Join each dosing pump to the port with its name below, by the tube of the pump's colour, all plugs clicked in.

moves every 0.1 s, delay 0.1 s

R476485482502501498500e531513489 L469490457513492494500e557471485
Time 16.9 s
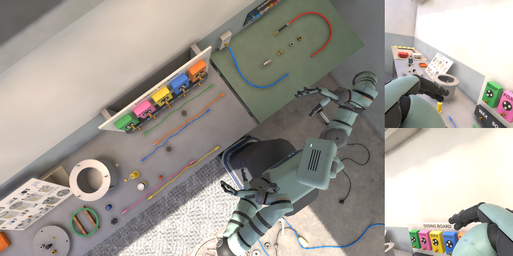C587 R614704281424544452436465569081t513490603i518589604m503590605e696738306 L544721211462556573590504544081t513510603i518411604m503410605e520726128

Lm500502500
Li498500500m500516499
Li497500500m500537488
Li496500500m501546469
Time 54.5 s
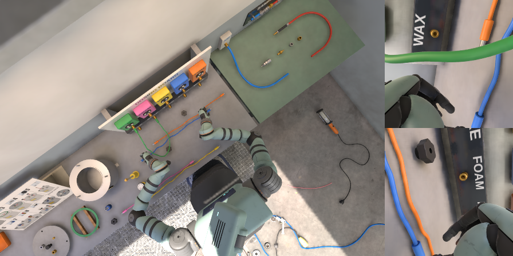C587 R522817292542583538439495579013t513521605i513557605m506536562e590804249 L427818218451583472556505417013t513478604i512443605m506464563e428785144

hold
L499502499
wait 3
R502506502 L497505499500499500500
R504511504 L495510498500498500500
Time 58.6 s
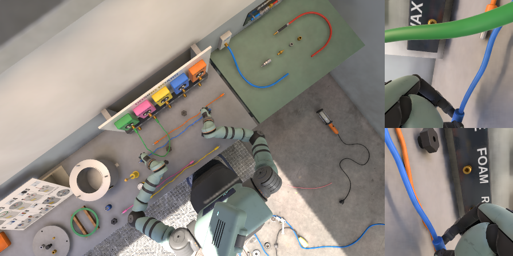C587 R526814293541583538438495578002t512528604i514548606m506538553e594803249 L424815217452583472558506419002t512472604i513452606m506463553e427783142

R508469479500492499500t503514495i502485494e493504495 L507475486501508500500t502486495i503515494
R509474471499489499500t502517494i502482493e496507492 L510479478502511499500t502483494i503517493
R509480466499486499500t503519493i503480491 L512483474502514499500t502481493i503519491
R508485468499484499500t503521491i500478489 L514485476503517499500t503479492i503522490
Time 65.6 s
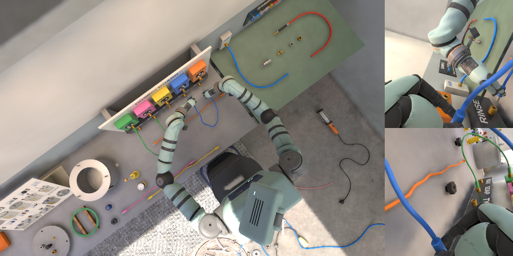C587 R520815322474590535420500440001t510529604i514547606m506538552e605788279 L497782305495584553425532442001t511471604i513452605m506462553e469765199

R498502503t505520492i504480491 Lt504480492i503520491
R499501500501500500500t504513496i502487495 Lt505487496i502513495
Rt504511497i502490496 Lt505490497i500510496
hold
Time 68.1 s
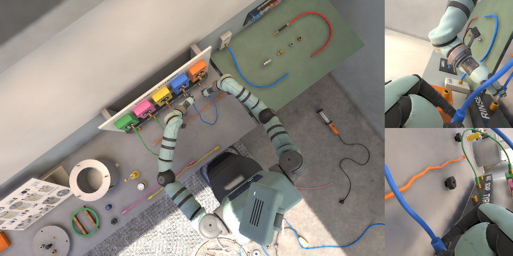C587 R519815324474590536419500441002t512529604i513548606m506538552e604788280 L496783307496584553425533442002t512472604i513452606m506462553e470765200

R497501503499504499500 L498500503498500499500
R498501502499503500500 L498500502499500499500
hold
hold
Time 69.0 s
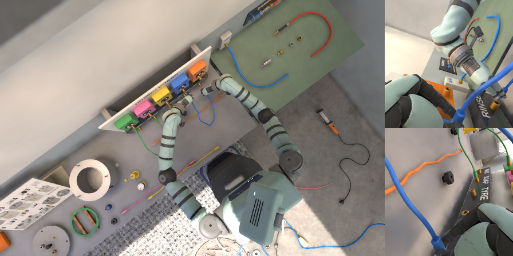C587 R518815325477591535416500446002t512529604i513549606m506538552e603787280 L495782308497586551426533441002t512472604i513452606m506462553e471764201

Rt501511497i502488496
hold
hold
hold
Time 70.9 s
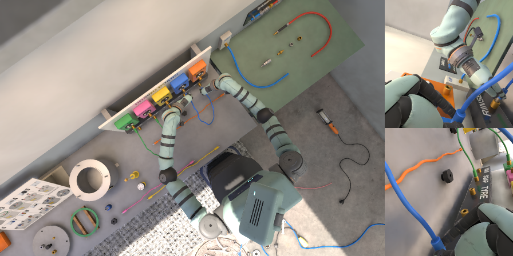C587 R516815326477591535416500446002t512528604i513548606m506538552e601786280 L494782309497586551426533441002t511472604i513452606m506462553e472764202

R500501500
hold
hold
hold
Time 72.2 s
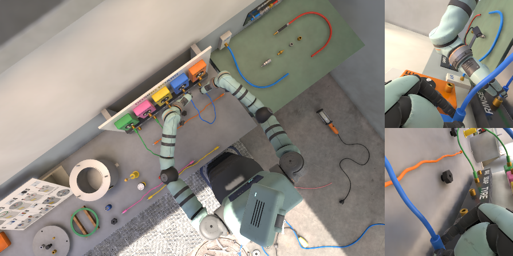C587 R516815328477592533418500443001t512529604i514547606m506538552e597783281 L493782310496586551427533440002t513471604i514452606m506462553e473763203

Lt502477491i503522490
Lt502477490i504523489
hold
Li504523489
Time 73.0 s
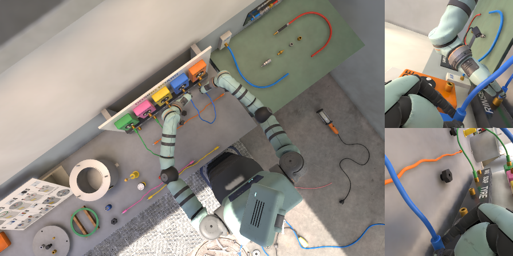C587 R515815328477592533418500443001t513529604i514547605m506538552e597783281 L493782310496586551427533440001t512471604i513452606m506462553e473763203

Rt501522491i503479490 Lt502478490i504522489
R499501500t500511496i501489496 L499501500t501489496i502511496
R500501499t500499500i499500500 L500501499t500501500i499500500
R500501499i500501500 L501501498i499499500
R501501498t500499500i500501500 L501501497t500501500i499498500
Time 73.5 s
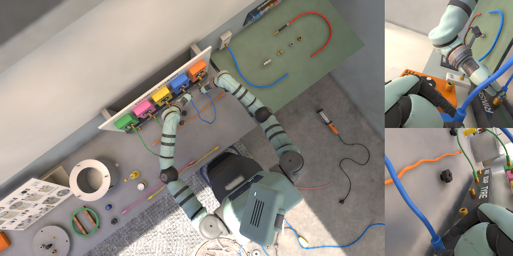C587 R516815328477592533418500443003t512527604i513549606m506538552e598783281 L493782310496586551427533439003t512473604i513451606m506462553e472763203

R504503494t500499500i500502500 L504503494t500501500i500498500
R507505490t500497500i500503500 L507505490t500503500i500497500
R508506488t501496500i500505500m500500502 L509505488t501505500i500495500m500500502
R507506489m500499506 L509505488t501503500m500501506
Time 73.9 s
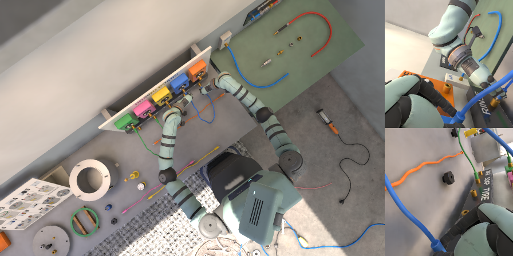C587 R517816325477592533418500443007t512525604i514551606m506538552e602787280 L495783308496586551428533439007t512475604i513448606m506462553e470765200

R505504493t500499500i499503499m500499504 Lt500501500m500501504
Rt500501500m500500505 L501502498t500499500i500500499m500502504
Rm500500502 Lm500501503
Rt500503500i500498500m500500505 Lt500497500i500504500m499499505
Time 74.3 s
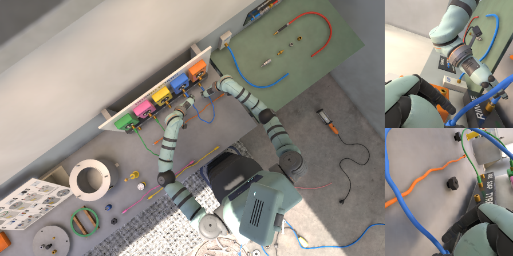C587 R519817323477592533418500443010t513523604i513555605m506537558e604788279 L497784306496586551427533439009t513477604i513445605m506464558e469765199

R499501499t500505500i500497500 Lt500496500
Ri500497500 Lt500496500i500504500
Rt500504500i500496500 Lt500496500i501506500m500500501
Rt499504500 Lt500496500i501506500
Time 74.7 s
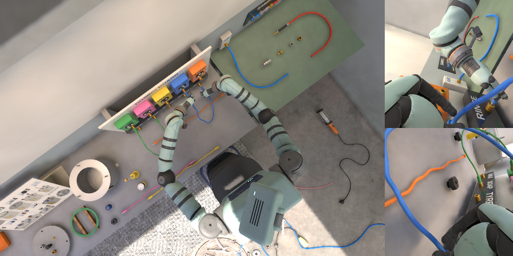C587 R519817323477592533418500443004t513527604i513552605m506537562e604788279 L497784306496586551427533439004t513473604i513449606m505463562e469765199

Rt500504500i501496500 Lt500496500i501506500
Rt500505500i501496500 Lt500496500i501506499
Rt500506500i501496501 Lt500495500i501507499
Rt500506499i500496500 Lt500494500
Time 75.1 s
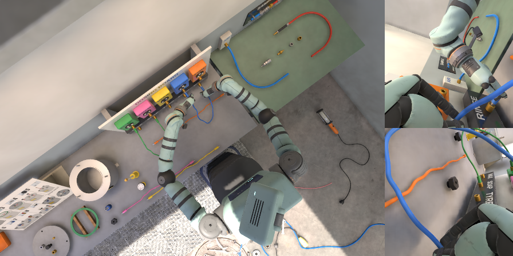C587 R519817323477592533418500443000t513530605i514548605m506537562e604788279 L497784306496586551427533440000t513470605i514454606m505463563e469765199

Rt499507499i500494499 Lt500496500i500504499
Rt500503499i501493498 Lt500492497i501510497m500500499
Lt501487495i502516494m500500497
Rt500507498i501495498 Lt501483493i503519492
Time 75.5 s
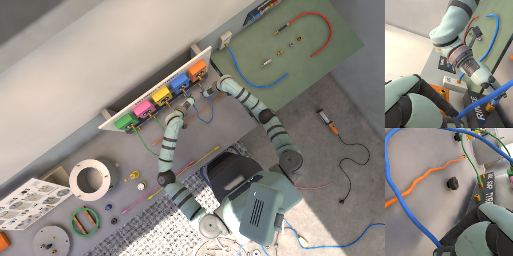C587 R519817323477592533418500443000t513530606i514546606m506537562e604788279 L497784306496586551427533440000t513469605i514454606m505463562e469765199

Rt500513496i501490496m500500498 Lm500500497
Rt501518494i503485494m500500497 Lm500500497
Rt501518494i503484494 Lt501483494
Rm500500497 Lm500500497
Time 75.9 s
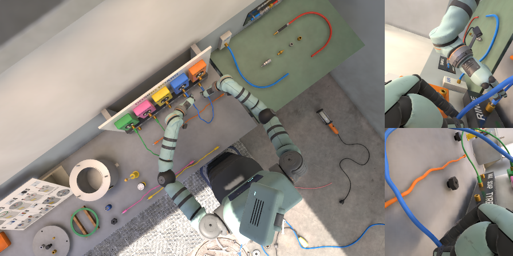C587 R519817323477592533418500443000t515531605i520545606m506537560e604788279 L497784306496586551427533440000t513469605i514454606m505463558e469765199

R499498499 L499498499
R499495500i493487494m500500497 L499495500m500500497
L499495500
Rm500500497 Lm500500498
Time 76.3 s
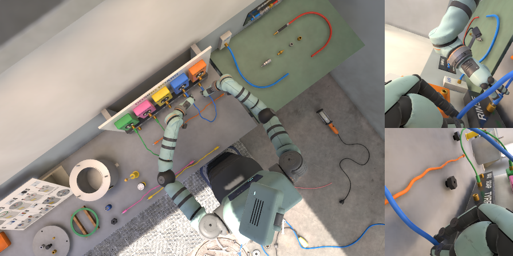C587 R519816323477592533418500443000t515532605i520545606m506537557e603787280 L497783306496586551427533440000t513469605i514454606m505463555e469764199

Ri498484493 Lm500499498
Rm500500498
Rm500501498
hold
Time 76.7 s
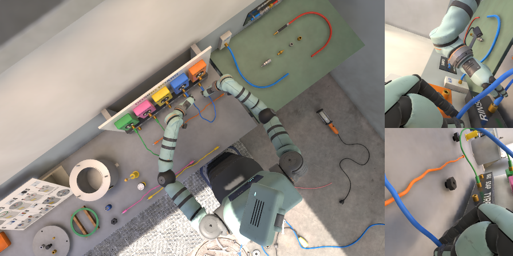C587 R519815323477592533418500443000t512532605i515545606m506537554e603787280 L497782306496586551427533440000t513469605i514454606m505462553e469764199

hold
R498501503 L498502501
R498501505 L496503502
R496501506 L495502504
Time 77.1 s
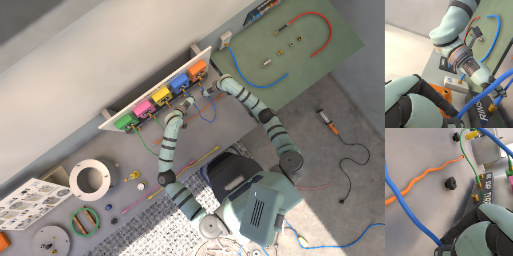C587 R519815323477592533418500443000t513533605i515545606m506538553e603787280 L496783306496586551427533440000t513469605i515454606m505462553e470764200

R494502508 L494502506
R492502509 L492503508
R491503510 L490504509
R490504512 L490504511
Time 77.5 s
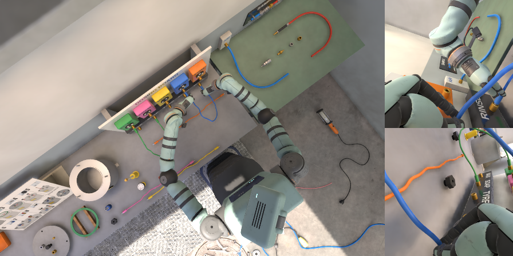C587 R518815325477592533418500443000t514533605i515545606m506538553e600785280 L496782307496586551427533440000t514469605i515455606m505462553e472764202

R490504512 L489504512
R491503510 L491504509
hold
R493503507 L493504506
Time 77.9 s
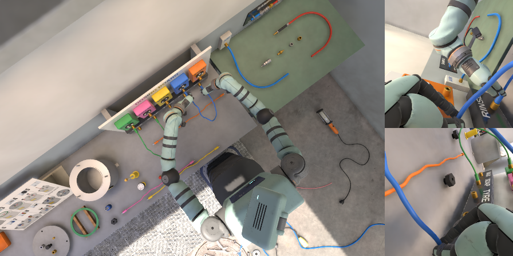C587 R518815325477592533418500443000t515533605i515544606m506538553e598784281 L495782308496586551427533440000t514469605i515455606m505462553e473764203

R495503505 L494504504
L495504504
hold
hold
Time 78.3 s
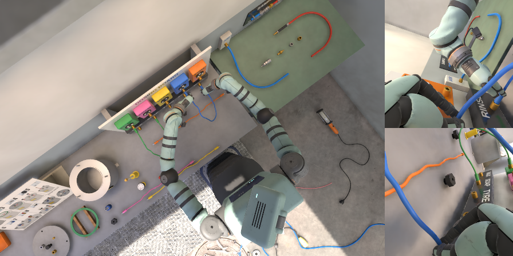C587 R518815325477592533418500443000t515533605i515545606m506538553e599785281 L495782308496586551427533440000t514469605i515455606m505462553e472764202

R495503505 L495503504
R496502504i501485494 L496503503
R497502502t499510496i500491496m500499502 L497502501t500489496i501511496m500501502
R499502500t497498499i497502499m500499506 L499502500t499501499i499498499m500500505
R501501498t496490499i495511499 L500501499t499509499i498489499m500502507
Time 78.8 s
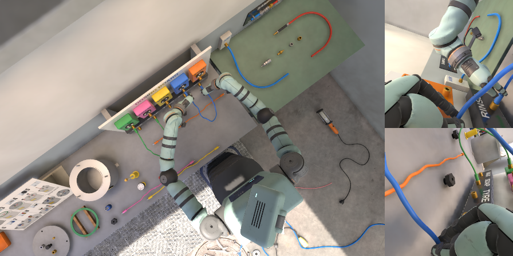C587 R518815325477592533418500443000t516532605i517545606m506537554e601785281 L495783308496586551427533440000t514469605i515455606m505463554e471764201

R501499498t498488500i497513500m499500505 L501500498t499510500i498488499m500501507
R501498498t498490500i497511499m499500504 L503498497t498509500i498489500m500500502
R503496496t499496500i499504500m500500502 L504495495t499504500i499496500m500500502
R504491494m500500502 L504491493500500501500t500501500m500500502
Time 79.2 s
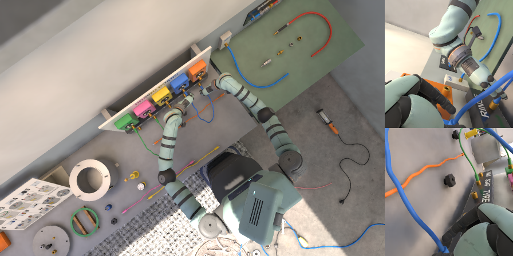C587 R519815324477592533418500443014t512521605i512558605m505537561e603786281 L496782307496586551428533439013t513479605i513442605m505464560e470764200

R506487493501501500500 L504487491500499501500m500500502e492480499
R508485492501504500500i500499500 L505485488499496501500
R510485490501507500500 L504486485498493501500
R513487489501511500500e516500503 L503488482498489501500
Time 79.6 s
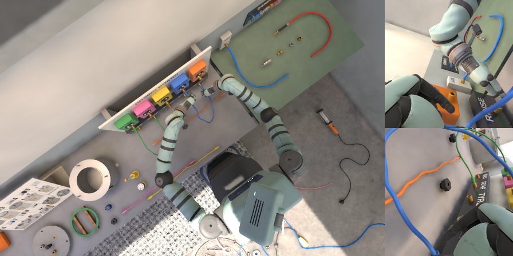C587 R522809322479591535416501446013t512521605i513558605m505536562e609787281 L497776303492586550430531436013t513479605i513442605m505464562e465758197

R515489489501514500500 L503491479497486502500
R515492490502515501500 L501496478496483502500
R514495492503516501500 L499501479496482502500
R512498494502517501500 L495508481497482502500
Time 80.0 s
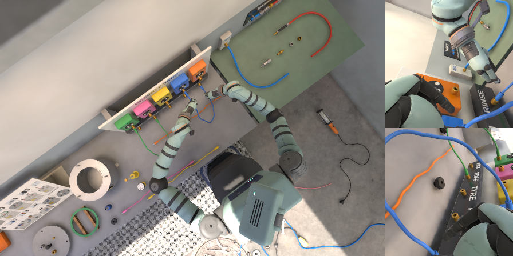C587 R528804317486590542406501465013t512521605i513557605m505536562e618790279 L497773294479588543445526421013t513479605i513442605m505464562e460754192

R509501496502517501500 L492513483497482502500
R508505498502517500500 L490518485496481502500
R507506499502517500500 L490522486496482502500
R507506500503517501500 L489524486496482503500
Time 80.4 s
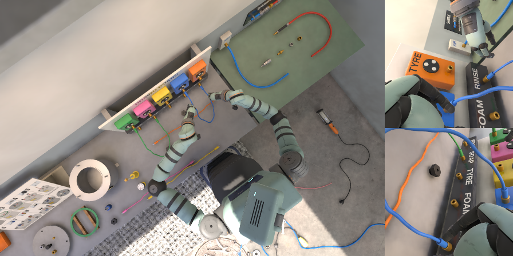C587 R533804316497588546400501491013t512521605i513557605m505536562e621794276 L493779287466589531468520407013t513479605i513442605m505464562e460756190

R507507500503517501500 L489524485496482503500
R507507499502518500500 L489523486497482503500
R506507499502518500500 L489523486497482502500
R507507500503517500500 L488523486496481502500
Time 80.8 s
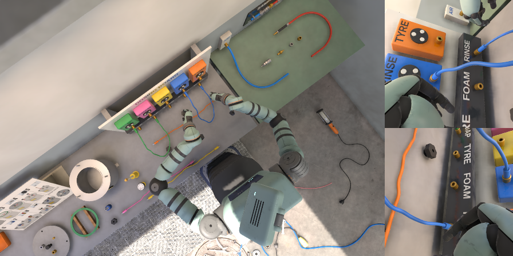C587 R536807316509587549402500518013t512521605i513557605m505536562e621798273 L488789281456588516494515401013t513479605i513442605m505464562e461761191

R507506500503517500500 L488524487496482503500
R507507500503517500500 L488524487497482503500
R506507500502517501500 L487523486497482503500
R506507500502517501500 L488523486496482503500
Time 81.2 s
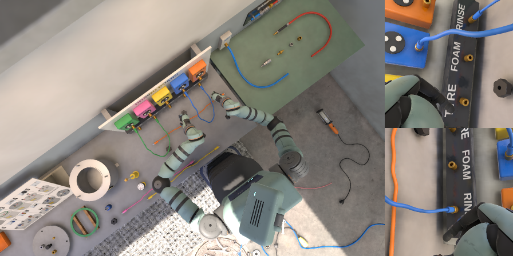C587 R540809317521585548409499542013t512521605i513557605m505536562e617801269 L482799274451587498521510403013t513479605i513442605m505464562e464766192

R507507501503517500500 L488524487496482503500
R507508501503516500500 L489524488497483502500
R506510500502515500500 L489525488497484502500e506506505
R504512500502512500500 L491524490497487502500
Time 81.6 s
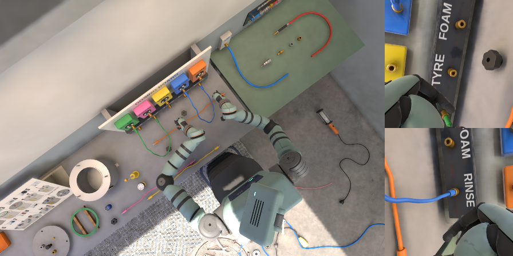C587 R543812317532584544423496563013t512521605i513557605m505536562e613805264 L477809268450585481545506411013t513479605i513442605m505464562e468772194

R503513500502509500500 L494521493498491502500
R502511499501505500500 L497516496499495501500
R501510499500502500500 L498512498
R500506500500501500500
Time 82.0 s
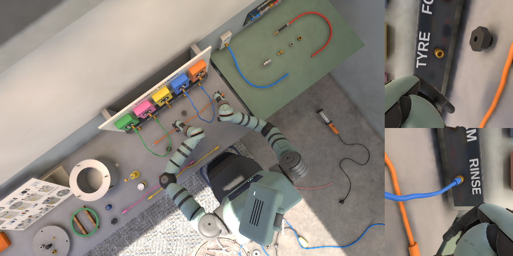C587 R544817317537583542431495572013t512521605i513557605m505536562e612807262 L474817265451583472556505417013t513479605i513442605m505464562e470776194

hold
hold
R500501499
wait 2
L500502500
L500502501
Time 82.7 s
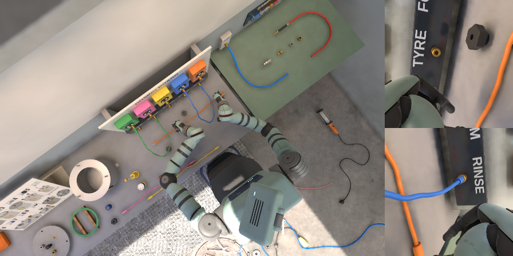C587 R544818317538583541431495572013t512521605i513557605m505536562e612807262 L474818265451583473555505417013t513479605i513442605m505464562e470776194

hold
hold
hold
R502505502
R505510504
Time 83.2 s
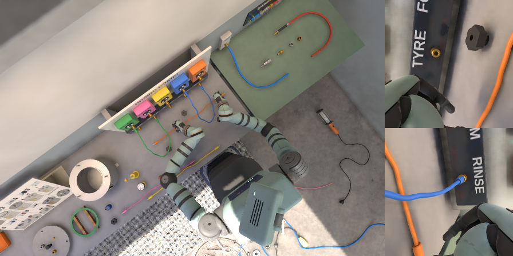C587 R544818317537583541431495572013t512521605i513557605m505536562e612807262 L474818266451583473555505417013t513479605i513442605m505464562e471776194

R506515505501499500500
R506518506
R505517504
R503515501
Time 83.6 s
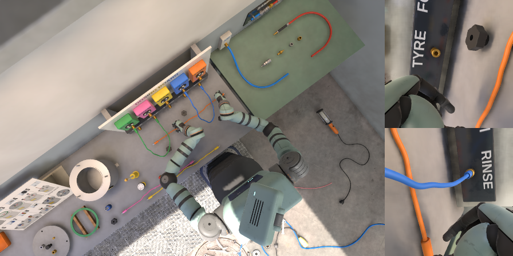C587 R547824319537583542430495572013t512521605i513557605m505536562e617807262 L474818266451583473555505417013t513479605i513442605m505464562e471776194

R500511500
R500508500
hold
Rt502500500
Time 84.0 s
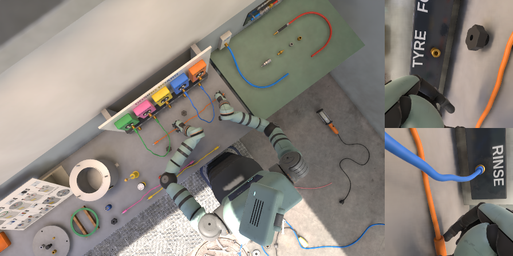C587 R547828320537582542430495572013t511522604i513557605m505536562e617807262 L474818266451583473555505417013t513479605i513442605m505464562e471776194

R500503500t502502500i500497500
Rt502505500i500495500
Ri500495500 L500501500
Ri501495500
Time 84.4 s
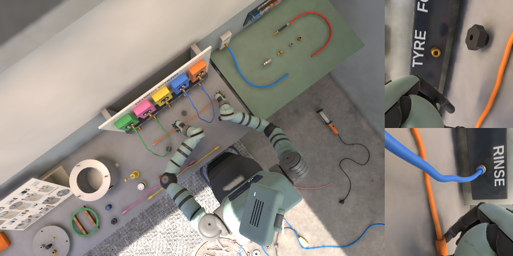C587 R547828319537583542431495572009t510524604i513554606m505537562e617807262 L474818266451583473555505417013t513479605i513442605m505464562e471776194

Rt503505500i501494500
Rt503505500i501494500
Rt502505500i501493499
Rt502501500i501491499
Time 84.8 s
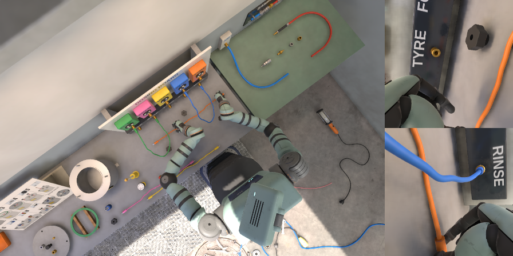C587 R547828320537582543430494572004t511528605i513551606m505537562e617807262 L474818265451583473555505417013t513479605i513442605m505464562e470776194

Rt502505499i501492498
Rt503514495i503484493m500500498
Rt504523491i505476488m500500497
Rt504524489i505475487
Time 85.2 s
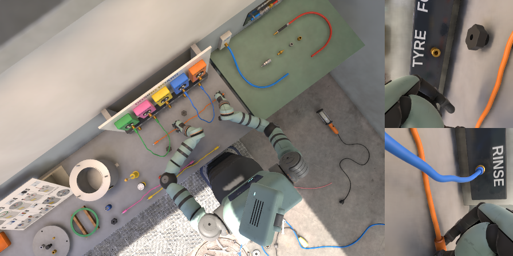C587 R547828320537582543430494572001t511529604i513548606m505537561e617807262 L474818266451583473555505417013t513479605i513442605m505464562e470776194

Rt504524490m500500497
hold
Rm500500497
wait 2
R504500502m500500498
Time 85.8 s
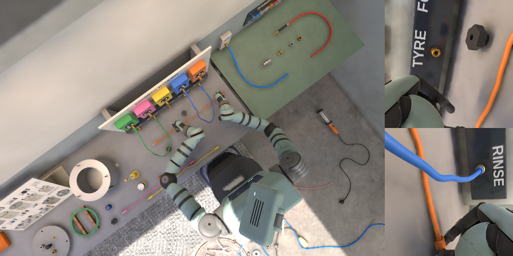C587 R547828320537582543431494572001t511529604i513548606m505537557e617807262 L474818265451583473555505417013t513479605i513442605m505464562e470776194

R510497506
R519494514t504521491i504479490m500500498
R528493521t503514495i502486494m500500498e520489513
R534494524t504511497i502488496m500500498e526486514
